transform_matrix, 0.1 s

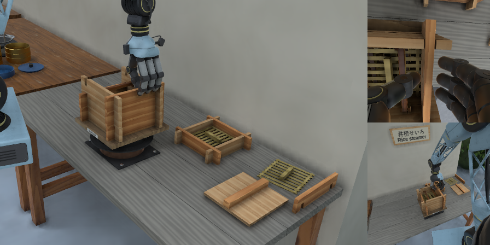R 577 120 284, 3 -10 -99, 26 -96 11, 26, tips 0 -26 176, 30 23 178, 0 23 178, -30 24 178. Base. Camera 79 -1117 847, 42 78 -46, 89 -44 6
matrix: 0.966 0.256 0.030 0.577 0.258 -0.961 -0.101 0.120 0.003 0.106 -0.994 0.284; gripper: 0.026; thumb: 0.000 -0.026 0.176; index: 0.030 0.023 0.178; middle: 0.000 0.023 0.178; ring: -0.030 0.024 0.178
base: 0.000 0.000 0.000

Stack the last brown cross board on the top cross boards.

matrix: 0.966 0.256 0.030 0.577 0.258 -0.961 -0.101 0.120 0.003 0.106 -0.994 0.314; gripper: 0.025; thumb: 0.000 -0.025 0.176; index: 0.030 0.024 0.178
